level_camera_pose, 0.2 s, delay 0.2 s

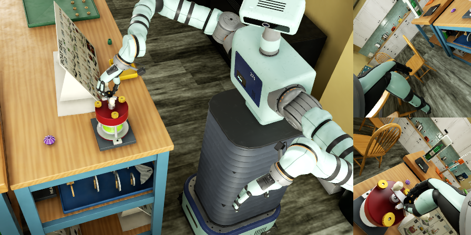R -164 1000 1045, 1 100 0, -92 1 -40, 16, tips 12 27 104, 20 54 105, 5 56 105. L 278 940 584, 0 100 0, 92 0 39, 81, tips 13 10 103, 18 -89 104, 3 -90 105. Base. Camera 1188, 6 73 68, 100 -8 0
R459750511501600500408501460016t500500500i500500500m500500500 L570735396500600500592500539081t500500500i500500500m500500500 B500500500

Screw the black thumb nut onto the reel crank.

R459750511500600500411500545003t500504499i499498500m500498500
